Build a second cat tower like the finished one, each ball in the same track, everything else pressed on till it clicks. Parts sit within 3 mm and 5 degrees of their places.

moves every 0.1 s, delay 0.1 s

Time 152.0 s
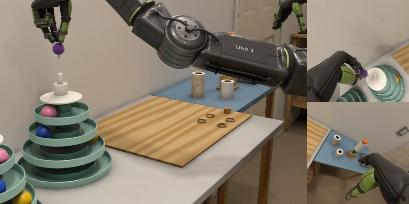C519 R625574664500600500437500578096t515488623i521606624m504606625r487607622l472604602e703568639 L440560528500600500584500446004t515463624i524444626m507444625r490460566l478461560e514554485

hold
L501500500
L501502500
L500504499
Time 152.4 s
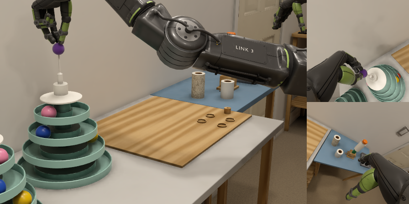C519 R625574664500600500437500578096t515488623i521606624m504606625r487607622l472604602e703568639 L440560528500600500584500446004t515463624i524443626m507444625r490460566l478461560e514555485

L499506498
L499507498
Lm500498502
Lm500497502
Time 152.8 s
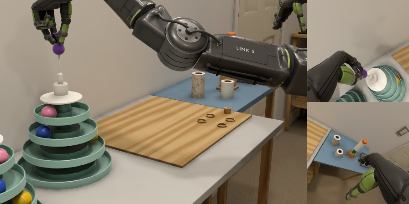C519 R626574664500600500437500578096t515488623i521606624m504606625r487607622l472604602e703568639 L440561529499600501584501446004t515463624i524443626m506446624r490460566l478461560e513556484

hold
Lm500497503
Lt499500500
Lm500499502
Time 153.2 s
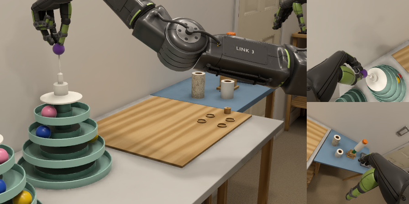C519 R625574664500600500437500578096t515488623i521606624m504606625r487607622l472604602e703568639 L440561528499600501584501446005t516463624i524443626m506442626r490460566l478461560e513556484

Lt498500500
Li500501500m500501500
Lt498500500i500501499m500502499
hold
L499506499t498500500
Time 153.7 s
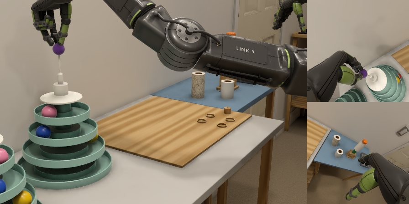C519 R625574664500600500437500578096t515488623i521606624m504606625r487607622l472604602e703568639 L440561528499600500584501446005t516463624i524444625m506441627r490460566l478461560e513556484

Li499501500m500503499
Lm500503498
Lt497500500m500504498
hold
Lm500504498
Lm500505498
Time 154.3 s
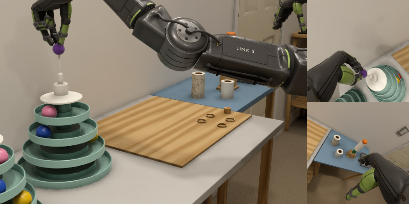C519 R626574664500600500437500578096t515488623i521606624m504606625r487607622l472604602e703568639 L440561528499600500584501446005t515463624i523444625m506442626r490460566l478461560e513556485

L499506498t498499500
L498508498m500505498
Li501500500
hold
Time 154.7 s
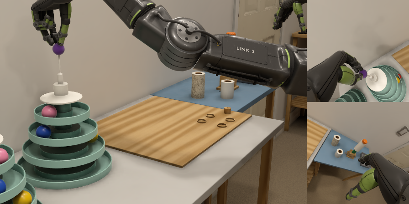C519 R626574664500600500437500578096t515488623i521606624m504606625r487607622l472604602e703568639 L439561528499600501584501446005t515463625i523444625m506442626r490460566l478461560e513556485

Lm500506498
hold
Lt498498499m500506497
L498509498m499506497
L498511497m499507497
hold
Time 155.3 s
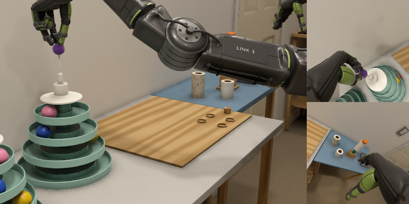C519 R626574664500600500437500578096t515488623i521606624m504606625r487607622l472604602e703568639 L439561529499600501584501446006t515464624i524444625m506442625r490460566l478461560e513556485

Lt498499500m500505498
Lt500495499i499502499m500504498r500500499l501500499
Lt501493498i499503499r500500497l501500497
hold
L497512498r500500497
L496513498r500499497l500499498
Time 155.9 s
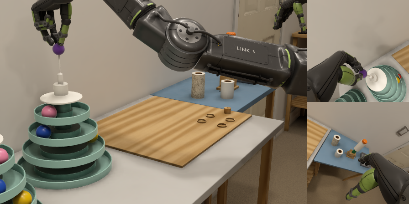C519 R626574664500600500437500578096t515488623i521606624m504606625r487607622l472604602e703568639 L440561528499600501584501445005t515463624i524444625m506442625r490460563l479461557e513556484

hold
hold
L496515497
L496516497
hold
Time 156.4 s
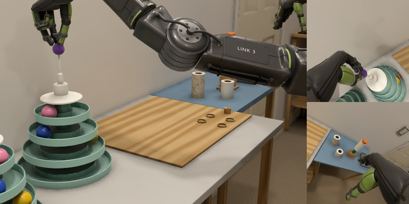C519 R626574664500600500437500578096t515488623i521606624m504606625r487607622l472604602e703568639 L440561528499600501584502445005t515463624i524444625m506442625r490459561l478460556e513556484

hold
hold
L495518497
L494519497
hold
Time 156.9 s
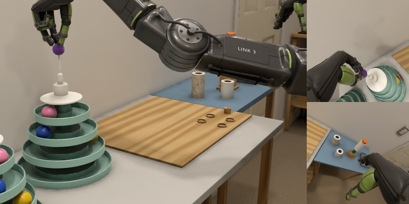C519 R626574664500600500437500578096t515488623i521606624m504606625r487607622l472604602e703568639 L440562528498600502584502445005t515463624i524444625m506442625r490459561l478460556e513557484

hold
hold
L497514498
L499510498m500504499
L500504499t500499500i500499500m500500499r500500501
